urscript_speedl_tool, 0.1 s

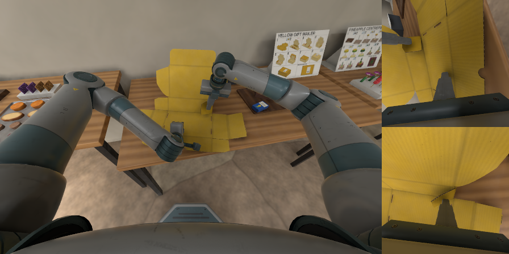R 97 475 517, -8 97 21, 99 10 -9, 0. L -48 525 394, 7 65 75, -5 76 -65, 0. Base. Head 0 51. Camera 541, 0 78 62, 100 0 0

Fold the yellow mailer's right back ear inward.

speedl(in_tool([0.035, -0.044, 0.051, 0.00, 0.00, 0.00]), a=5) # right
rq_move(255) # right
speedl(in_tool([0.000, 0.000, 0.000, 0.00, 0.00, 0.00]), a=5) # left
rq_move(255) # left
set_base([0.000, 0.000, 0.00])
set_head([0.00, 0.00])
